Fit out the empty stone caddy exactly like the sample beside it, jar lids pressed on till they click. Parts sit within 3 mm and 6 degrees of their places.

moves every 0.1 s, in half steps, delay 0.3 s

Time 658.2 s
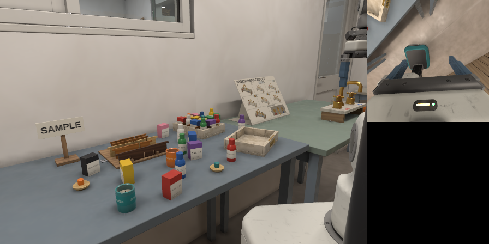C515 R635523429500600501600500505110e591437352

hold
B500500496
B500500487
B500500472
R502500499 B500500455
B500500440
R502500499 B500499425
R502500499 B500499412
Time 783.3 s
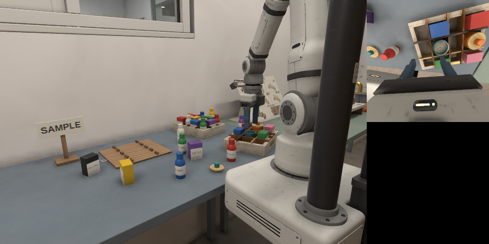C515 R562565476500600501568499574064e577436417

R395502472499528503500
R395502472498528501500
R395500472498528501500
R396500474499526503500
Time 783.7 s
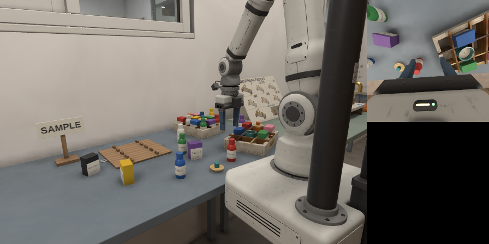C515 R537565469500600501583500556064e569436417

R404502476499522503500
R418506480498516501500
R450516486
R480524494
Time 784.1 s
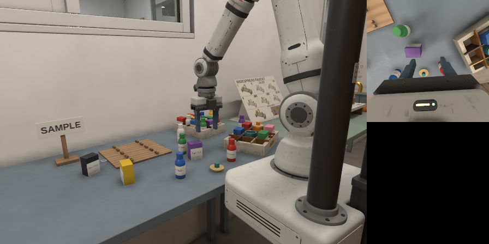C515 R515565463500600501592500539064e560438419

R495516499
hold
hold
hold
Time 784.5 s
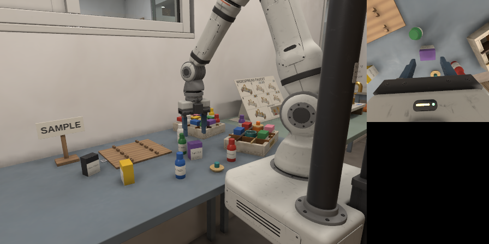C515 R508568461500600500593500536064e555440422

R501518502
R501534502
R498542501
R500540500
R502534499
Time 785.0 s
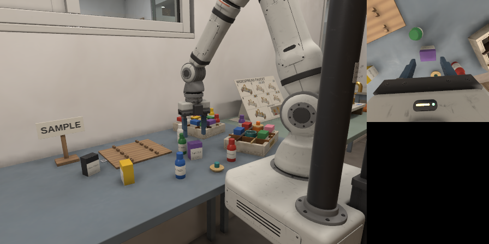C515 R508571461499600500593501536064e552441424

R500526500501502502473
R500514500
R500506500500500500500
hold
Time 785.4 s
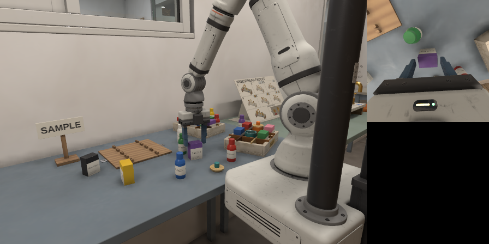C515 R508579462499600500593501536064e547444428

hold
hold
hold
hold
